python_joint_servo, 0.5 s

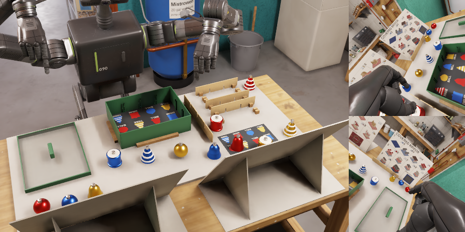R joints 157 54 -89 96 -77 104 -136, 423 -275 1204, 0 0 -100, 100 0 0, 72, tips 15 -12 123, 15 105 124, 6 44 75, -10 40 66, -21 39 60. L joints 125 53 -76 92 104 -81 8, 528 209 1098, 4 -7 -100, -78 62 -7, 20, tips 15 -22 124, 16 -71 125, 6 -43 74, -10 -40 66, -21 -39 60. Torso joints 159. Base. Camera 1575 -297 1852, -72 28 -63, 37 93 -1
right.servo_j([2.742, 0.941, -1.559, 1.669, -1.348, 1.824, -2.382])
right.gripper.move(0.072)
right.move_thumb(0.015, -0.012, 0.123)
right.move_index(0.015, 0.105, 0.124)
right.move_middle(0.006, 0.044, 0.075)
right.move_ring(-0.010, 0.040, 0.066)
right.move_little(-0.021, 0.039, 0.060)
left.servo_j([2.190, 0.916, -1.318, 1.610, 1.818, -1.415, 0.139])
left.gripper.move(0.020)
left.move_thumb(0.015, -0.022, 0.124)
left.move_index(0.016, -0.071, 0.125)
left.move_middle(0.006, -0.043, 0.074)
left.move_ring(-0.010, -0.040, 0.066)
left.move_little(-0.021, -0.039, 0.060)
torso.move(0.159)
base.move(0.000, 0.000, 0.000)

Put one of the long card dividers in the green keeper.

right.gripper.move(0.071)
right.move_index(0.016, 0.106, 0.124)
right.move_middle(0.006, 0.043, 0.075)
right.move_ring(-0.010, 0.041, 0.066)
right.move_little(-0.021, 0.039, 0.059)
left.servo_j([1.971, 0.972, -1.248, 1.597, 2.004, -1.346, -0.349])
left.gripper.move(0.006)
left.move_thumb(0.015, -0.030, 0.123)
left.move_index(0.015, -0.064, 0.124)
left.move_middle(0.006, -0.044, 0.073)
left.move_ring(-0.010, -0.040, 0.065)
left.move_little(-0.021, -0.039, 0.059)
